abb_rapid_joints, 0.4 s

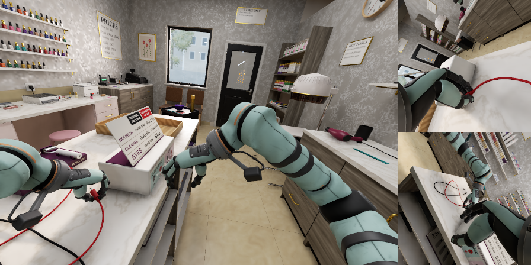R joints 81 65 -25 115 124 -92 16, 502 -122 1042, 25 7 -97, 24 96 13, 39, tips 12 13 105, 20 65 105, 5 65 105. L joints 91 60 -56 103 96 -67 21, 605 81 955, 27 0 -96, -49 86 -14, 5, tips 13 -30 104, 22 -46 105, 6 -49 106. Torso joints 136. Base. Camera 234 -34 1281, 86 -37 -36, -36 -93 10
T_ROB_R: MoveAbsJ [81.1,65.2,-25.3,115.1,123.8,-91.9,16.4], vmax, fine, tool0;
T_ROB_R: g_MoveTo 39.3;
T_ROB_R: Set_thumb [12.4,13.4,104.6];
T_ROB_R: Set_index [20.3,65.4,105.2];
T_ROB_R: Set_middle [5.2,65.3,105.2];
T_ROB_L: MoveAbsJ [91.4,60.1,-55.9,102.8,96.2,-67.1,20.6], vmax, fine, tool0;
T_ROB_L: g_MoveTo 5.2;
T_ROB_L: Set_thumb [12.6,-29.6,104.2];
T_ROB_L: Set_index [21.6,-45.9,104.6];
T_ROB_L: Set_middle [5.7,-49.1,105.8];
Set_torso [136.3];
Set_base [0.0,0.0,0.0];

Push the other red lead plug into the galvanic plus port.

T_ROB_R: g_MoveTo 39.1;
T_ROB_R: Set_thumb [12.5,13.1,104.6];
T_ROB_R: Set_index [20.3,65.4,105.1];
T_ROB_R: Set_middle [5.2,64.8,105.2];
T_ROB_L: MoveAbsJ [91.2,59.0,-55.1,100.1,99.6,-66.8,14.4], vmax, fine, tool0;
T_ROB_L: g_MoveTo 0.0;
T_ROB_L: Set_thumb [18.0,-58.9,89.5];
T_ROB_L: Set_index [17.2,-33.4,98.6];
T_ROB_L: Set_middle [4.6,-37.1,100.2];
Set_base [0.3,-29.8,3.1];
